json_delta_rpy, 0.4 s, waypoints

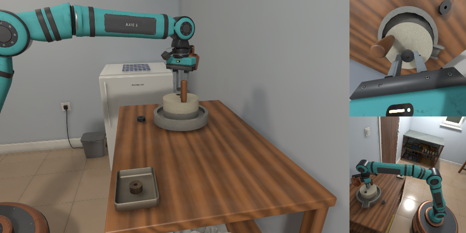R 883 53 951, 0 0 -100, -64 77 0, 33. Camera 537 -803 1185, 32 87 -37, 94 -35 -1

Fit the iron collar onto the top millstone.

{"arm": {"position": {"x": 0.6, "y": 0.7, "z": -22.6}, "grip": 0.00}}
